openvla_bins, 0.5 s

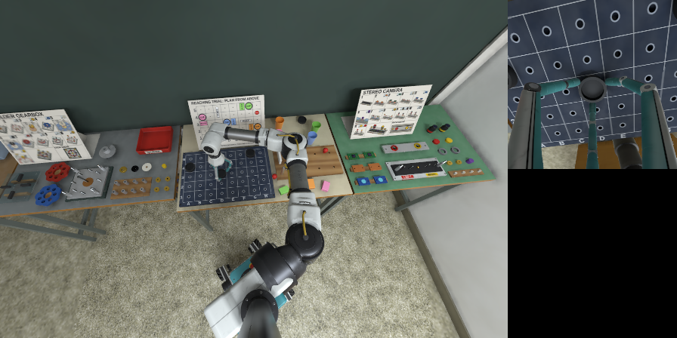R -188 22 1110, -1 47 88, 83 50 -26, 58, tips 0 -35 198, 31 18 199, -30 18 199. Base. Head -36 62. Camera 1030, 0 -46 -89

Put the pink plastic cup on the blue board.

145 103 108 128 130 129 104 128 123 129 132 130 128 124 130 128 128 128 128 128 128
